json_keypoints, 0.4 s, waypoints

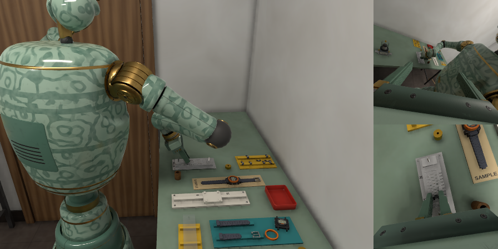R 329 -286 833, 22 -41 -89, -87 -49 1, 16. L 349 212 1220, -12 -95 -30, -92 -1 39, 110. Base. Camera -622 -736 1499, 82 38 -43, 43 -90 0
{"right": {"points": [303.0, -237.3, 939.7, 345.3, -277.4, 833.2, 313.6, -295.0, 833.4]}, "left": {"points": [363.9, 325.4, 1256.7, 289.5, 211.5, 1245.4, 409.4, 212.3, 1195.2]}, "base": [0.0, 0.0, 0.000]}

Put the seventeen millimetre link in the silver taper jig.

{"right": {"points": [303.5, -237.3, 938.4, 352.2, -273.7, 831.8, 307.3, -298.6, 832.2]}, "left": {"points": [364.2, 325.1, 1256.6, 289.8, 211.3, 1245.4, 409.7, 212.1, 1195.1]}}
